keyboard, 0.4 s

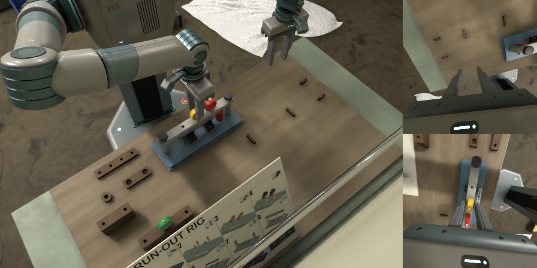R -46 814 553, 0 100 0, -58 0 81, 31. L 218 801 745, 0 100 0, -89 0 -45, 43. Base. Camera 977, -3 87 50, 100 4 0

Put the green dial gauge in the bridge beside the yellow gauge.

R> a8 r34 s33
